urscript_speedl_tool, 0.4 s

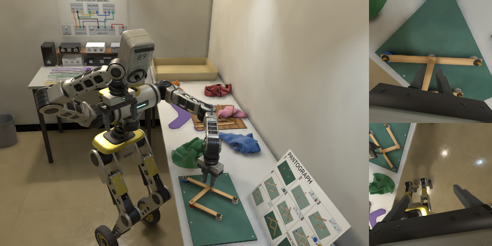R -210 578 968, 0 100 0, -68 0 -73, 110. L 154 927 1045, -1 100 0, 76 0 -66, 30. Base. Camera 999, 2 51 86, 100 -5 0

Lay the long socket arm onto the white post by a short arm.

speedl(in_tool([0.000, 0.000, 0.000, 0.00, 0.00, 0.00]), a=5) # right
rq_move(0) # right
speedl(in_tool([0.101, -0.052, -0.157, 0.00, 0.02, -0.44]), a=5) # left
rq_move(192) # left
set_base([0.000, 0.000, 0.000])
